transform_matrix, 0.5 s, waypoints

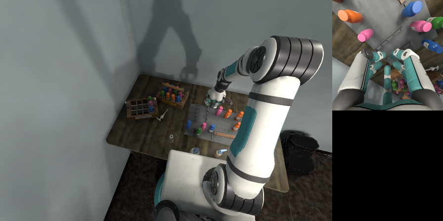R 573 1 170, 0 1 -100, 14 99 1, 28, tips 0 -22 146, 21 -7 146, 13 18 147, -13 18 146, -21 -7 146. Base. Camera 9 201 923, 51 10 -86, 20 -98 0
matrix: -0.990 0.138 -0.001 0.573 0.138 0.990 0.008 0.001 0.002 0.008 -1.000 0.170; gripper: 0.028; thumb: 0.000 -0.022 0.146; index: 0.021 -0.007 0.146; middle: 0.013 0.018 0.147; ring: -0.013 0.018 0.146; little: -0.021 -0.007 0.146
base: 0.000 0.000 0.000

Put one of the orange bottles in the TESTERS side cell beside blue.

matrix: -0.895 0.446 0.000 0.584 0.446 0.895 0.001 -0.144 0.000 0.000 -1.000 0.147; gripper: 0.029; thumb: 0.000 -0.021 0.146; middle: 0.012 0.018 0.146; ring: -0.013 0.017 0.146; little: -0.021 -0.007 0.147
